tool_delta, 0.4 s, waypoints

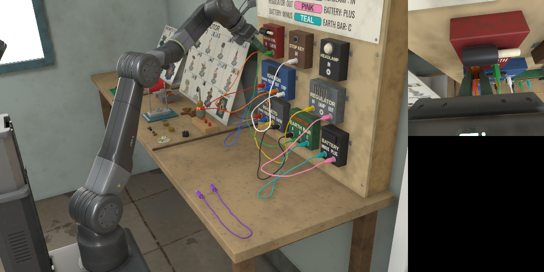R 184 367 1516, 64 72 27, 40 -1 -92, 13. Base. Camera 1541, -3 42 91, 100 6 0

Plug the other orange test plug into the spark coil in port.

R499501501501502501513 B500500500
